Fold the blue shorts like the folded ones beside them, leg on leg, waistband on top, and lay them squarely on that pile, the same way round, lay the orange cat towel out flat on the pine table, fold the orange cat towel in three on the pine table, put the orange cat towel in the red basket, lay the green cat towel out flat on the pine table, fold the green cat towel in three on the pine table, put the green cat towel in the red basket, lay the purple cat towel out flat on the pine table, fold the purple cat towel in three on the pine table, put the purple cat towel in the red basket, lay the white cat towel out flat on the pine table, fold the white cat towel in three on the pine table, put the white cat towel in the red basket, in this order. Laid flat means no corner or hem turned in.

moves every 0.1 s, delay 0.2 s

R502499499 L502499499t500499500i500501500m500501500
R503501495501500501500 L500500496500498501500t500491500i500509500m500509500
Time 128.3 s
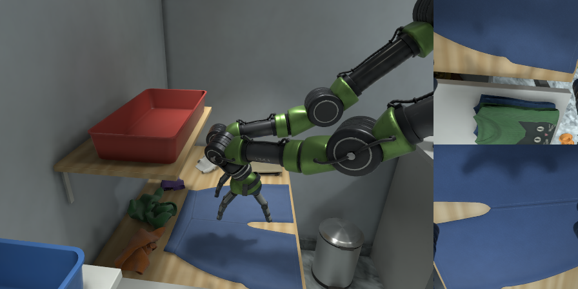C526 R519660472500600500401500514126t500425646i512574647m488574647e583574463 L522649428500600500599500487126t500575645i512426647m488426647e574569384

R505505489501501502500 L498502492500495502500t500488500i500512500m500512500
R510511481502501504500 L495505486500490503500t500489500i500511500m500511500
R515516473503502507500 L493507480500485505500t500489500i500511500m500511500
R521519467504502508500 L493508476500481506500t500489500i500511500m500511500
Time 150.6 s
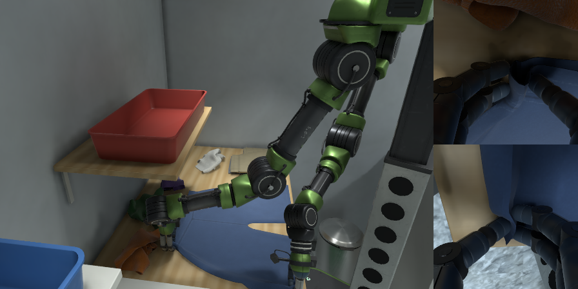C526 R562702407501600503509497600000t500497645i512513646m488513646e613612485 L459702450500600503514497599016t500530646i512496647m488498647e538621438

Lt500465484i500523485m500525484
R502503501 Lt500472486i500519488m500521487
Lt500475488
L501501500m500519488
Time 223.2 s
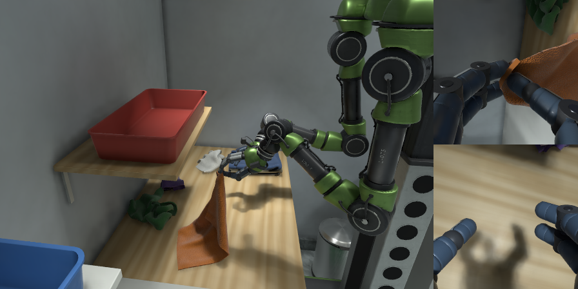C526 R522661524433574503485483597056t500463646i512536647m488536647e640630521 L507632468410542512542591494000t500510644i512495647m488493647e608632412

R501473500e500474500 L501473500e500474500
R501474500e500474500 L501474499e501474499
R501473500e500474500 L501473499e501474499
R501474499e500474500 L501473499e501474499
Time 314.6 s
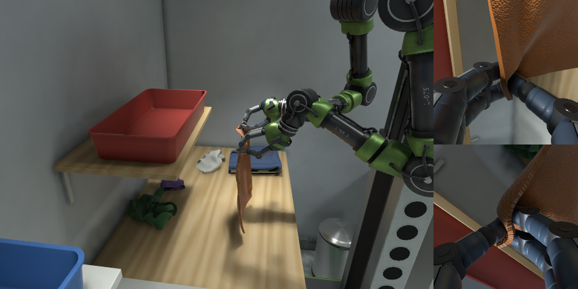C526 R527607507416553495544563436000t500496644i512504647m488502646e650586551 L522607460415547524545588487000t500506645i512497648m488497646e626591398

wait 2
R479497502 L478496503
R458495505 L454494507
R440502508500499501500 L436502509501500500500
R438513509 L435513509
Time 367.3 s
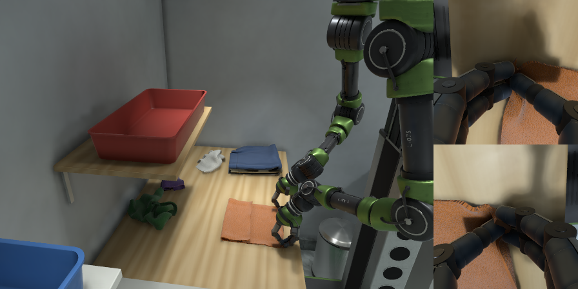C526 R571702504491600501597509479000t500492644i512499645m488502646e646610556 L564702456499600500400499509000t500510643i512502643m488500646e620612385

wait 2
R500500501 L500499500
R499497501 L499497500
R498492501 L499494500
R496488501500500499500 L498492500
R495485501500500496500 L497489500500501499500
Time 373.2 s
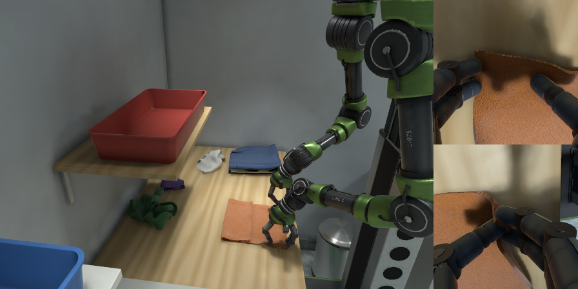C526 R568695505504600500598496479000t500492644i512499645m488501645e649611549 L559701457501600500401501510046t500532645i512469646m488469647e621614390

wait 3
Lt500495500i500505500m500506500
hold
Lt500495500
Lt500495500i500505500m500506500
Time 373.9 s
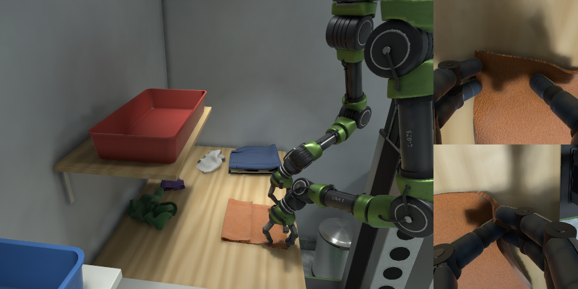C526 R568695505504600500598496479000t500492644i512499645m488501645e649611549 L559701457501600500401501510041t500530646i512472646m488472647e621614389

L500502499t500495500i500505500m500506500
Lt500495500m500506500
Lt500495500i500505500m500506500
Lt500495500i500504500m500506500
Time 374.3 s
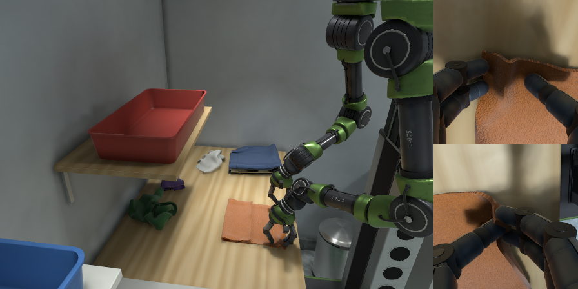C526 R568695505504600500598496479000t500492644i512499645m488501645e649611549 L559701457501600500401501510031t500525646i512477646m488478647e621614390

Lt500495500i500504500m500506500
Lt500495500i500504500m500506500
Lt500495500i500504501m500506500
Lt500495500i500504501m500506500
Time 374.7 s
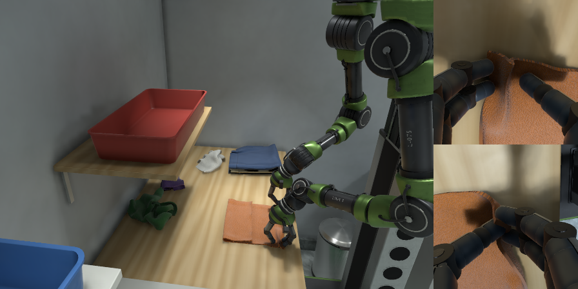C526 R568695505504600500598496479000t500492644i512499645m488501645e649611549 L559701457501600500401501510022t500521646i512481646m488483647e621614390

Lt500495500i500505500m500506500
L501503500t500495500i500506500m500506500
Lt500495500i500506500m500506500
Lt500495500i500505500m500506500
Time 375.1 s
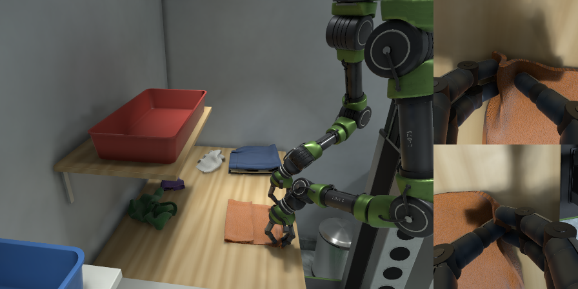C526 R568695505504600500598496479000t500492644i512499645m488501645e649611549 L559701457501600500401501510012t500516646i512486647m488489647e621614390

L500502499t500494500i500506500m500507500
Lt500499499i500506499m500507499
Li500507499m500503498
L501502499i500507499m500502498
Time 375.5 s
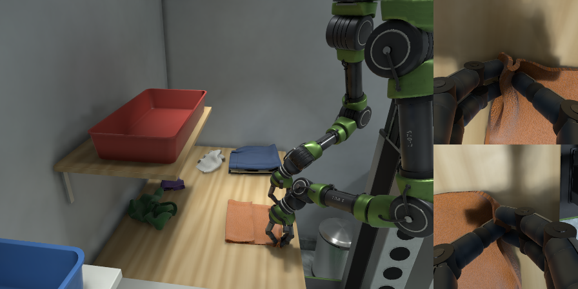C526 R568695505504600500598496479000t500492644i512499645m488501645e649611549 L559701457501600500401501510005t500514647i512490647m488493648e621614390

Li500507499
Lt500499499i500504499
Lt500487495i500510495m500511495
Lt500475488i500519490m500520490
L500502500t500467481i500525485m500526485
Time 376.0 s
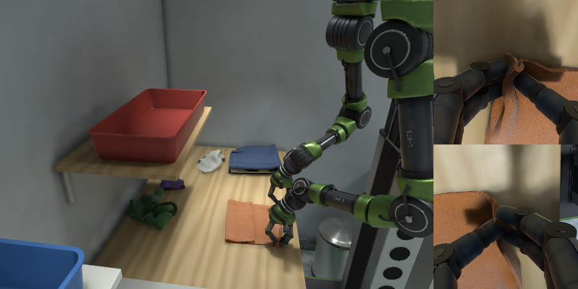C526 R568695505504600500598496479000t500492644i512499645m488501645e649611549 L559701457502600500401502510005t500516646i512494647m488494647e621614389

Lt500468481
L500502500
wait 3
R497495501500500499500 L498497500500500499500
R493490501499500497500 L496490501500499498500
R486484502499500496500 L491482502499499496500
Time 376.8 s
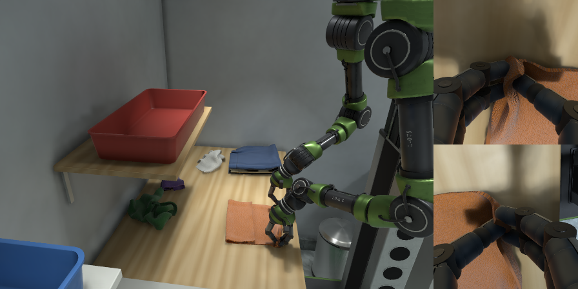C526 R568695505504600500598496479000t500492644i512499645m488501645e649611549 L559701457502600500401502510001t500514645i512495646m488497646e621614390

R479480503499500494500 L487477503499499494500
R473479504499500493500 L482476503499499492500
R470481505499500492500 L479478503499499491500
R468483505499500492500 L477482503498500491500
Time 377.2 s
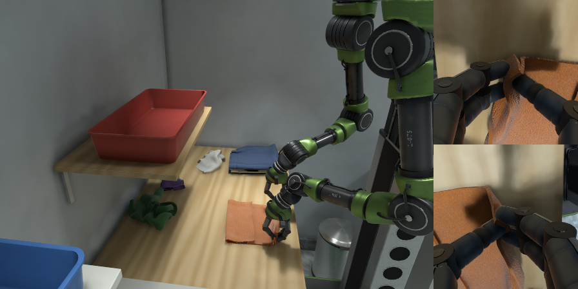C526 R563689506509600499597491479000t500492644i512499645m488501645e649612544 L556695458507600499401507509001t500514645i512495646m488497646e622614392

R467486506499500493500 L476485504498500492500
R466489506499500493500 L475489504498500492500
R465493506499500492500 L474493504499500492500
R464498506499500491500 L474497504499500491500
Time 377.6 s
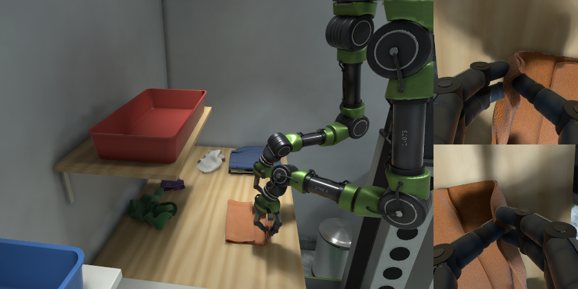C526 R552684507518598497596482479000t500492644i512499645m488501645e641616535 L548689459517599498402517508001t500514645i512495646m488497646e620617400

R464502505499500491500 L474499503498500491500
R465505505499500491500 L474501503498500491500
R465506505499500492500 L474502503498500491500
R465508505499500492500 L474503503499500491500
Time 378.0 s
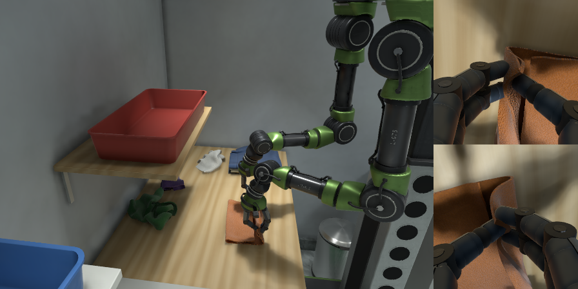C526 R540683509528596496594472480000t500492644i512499645m488501645e627619528 L539688460527596496404528508001t500513645i512495647m488497646e612619410

R466511505499500491500 L475504503499500491500
R468514505499500491500 L475508503499500491500t500470482
R470516505499500491500 L476511503498500491500
R474517505499500492500 L479514503499500492500
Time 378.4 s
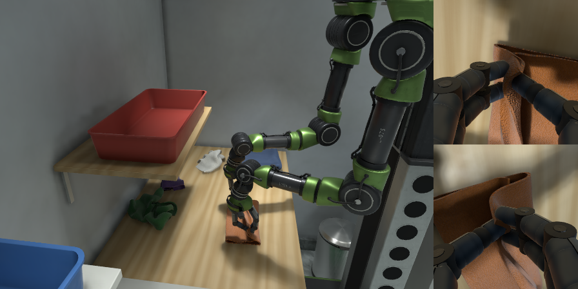C526 R528687511538592494590462480000t500492644i512499645m488501645e610619525 L531690461538592495408538508000t500513644i512495647m488497646e601620418

R478517504499500493500 L483514502499500493500
R484515503499500495500 L488513501499500495500
R489511502500500496500 L491510501499500496500
R495506500500500498500
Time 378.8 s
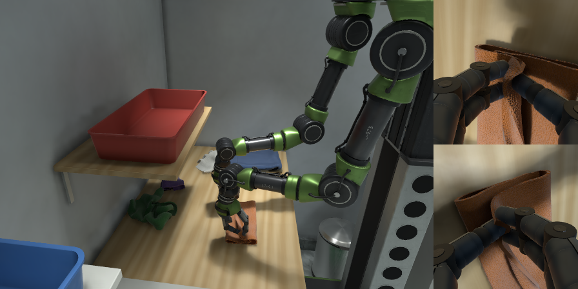C526 R519693512547588493586452481000t500492644i512499645m488501645e593617523 L524695462547588493412548507000t500513644i512495647m488497646e588618424

R498502500
hold
hold
hold
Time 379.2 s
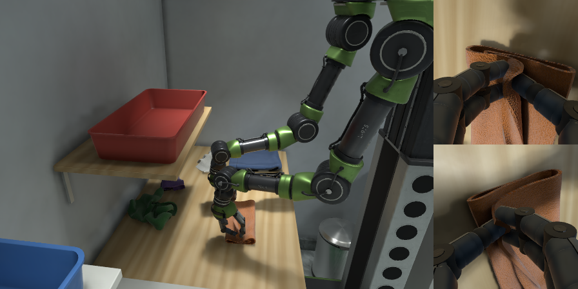C526 R517695512550586493584450481000t500492644i512499645m488501645e587615522 L522697462550587493414550507000t500513644i512495647m488497646e584617426

hold
R503497499500500501500 L503497500500500501500
R506493499 L506493499501500502500
R511488498500500503500 L512490499501500504500
R515486497500500503500 L518488498501500505500
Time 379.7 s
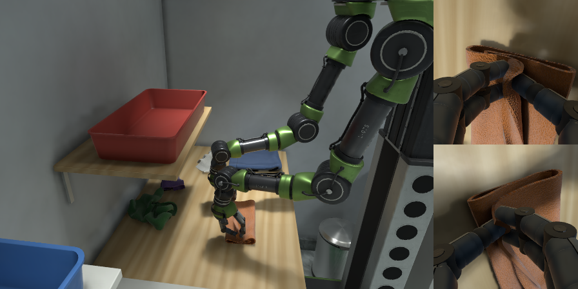C526 R517695512549587493585450481000t500492644i512499645m488501645e587615522 L522696462549587493413550507000t500513644i512495647m488497646e584617426

R518486497500500503500 L522489497501500505500
R518489497500500503500 L524491497501500505500
R517493497501500503500 L523494498501500504500
R515495497 L520496498
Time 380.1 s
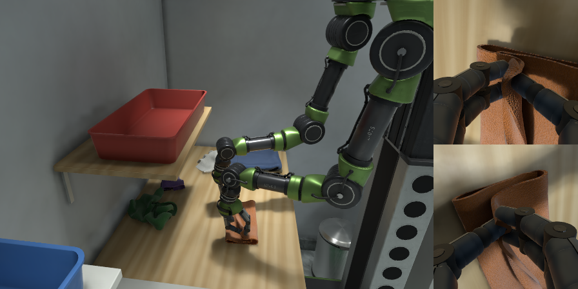C526 R522690512546589493586454481000t500492644i512499645m488501645e597617523 L528693461544590494411544507000t500513644i512495647m488497646e594619421

R511497498 L516498498500500502500
R508498498500500501500 L512499498
R505499499
L504499499
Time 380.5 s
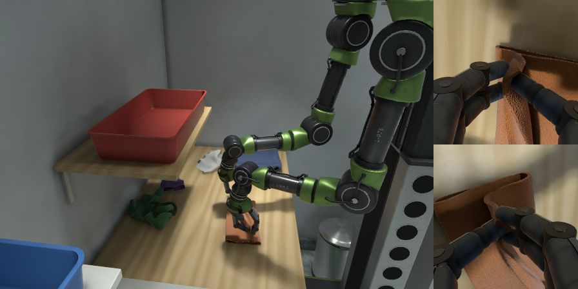C526 R526689511544590494588456480000t500492644i512499645m488501645e601618524 L533691461541591494409541508000t500513644i512495647m488497646e599620418

hold
hold
hold
hold
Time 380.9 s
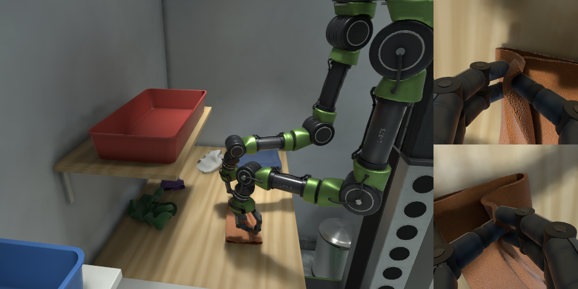C526 R527689511543590493588456481000t500492644i512499645m488501645e603619524 L535691461541591494409541507000t500513644i512495647m488497646e601620417

R501499500
hold
R502499500
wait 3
R497500501500500499500 L498500500
R493501502 L495501501500500499500
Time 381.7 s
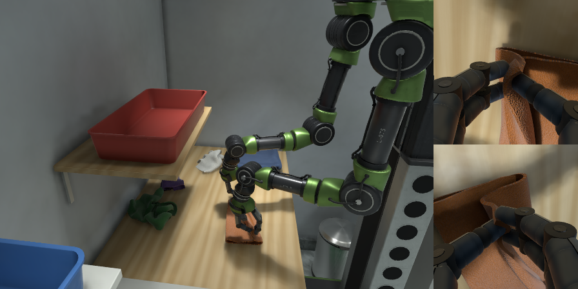C526 R527689511543590494588456481000t500492644i512499645m488501645e603619524 L535691461541591494409541507000t500513644i512495647m488497646e601620417

R487503503500499498500 L490503501500500497500
R484505504500499497500 L486504502500500496500
R482507504500500496500 L484506502500500496500
R483509503500500496500 L484506502499500496500
